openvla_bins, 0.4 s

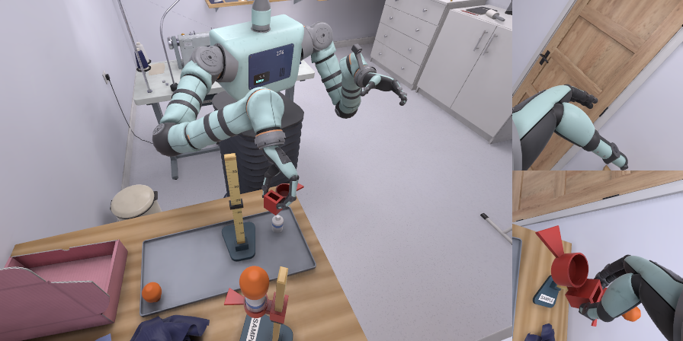R 40 63 580, -32 90 30, 77 43 -48, 31, tips 13 16 104, 17 59 105, 4 59 105. L 335 -197 697, -37 70 -62, -93 -24 29, 81, tips 13 10 103, 18 -89 104, 3 -89 105. Base. Camera 760, -3 -70 -71

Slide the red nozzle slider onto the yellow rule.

108 71 81 124 75 79 51 127 129 128 128 128 128 128 128 128 128 128 128 128 128 128 255 128 128 128 128 128 128 128 128 128 128 128 128
